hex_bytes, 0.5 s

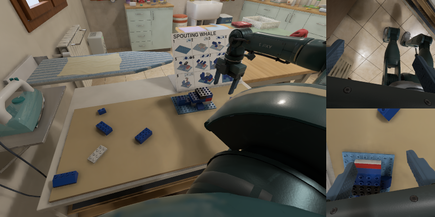R 274 375 557, -1 100 1, 49 1 -87, 79. L -391 182 -91, 0 100 0, 71 0 71, 110. Base. Head -45 43. Camera 1308, 0 68 74, 100 0 0

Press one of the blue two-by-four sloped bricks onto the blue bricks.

B2BAEA80B7F88053B646F800800800800800800000800800800800800
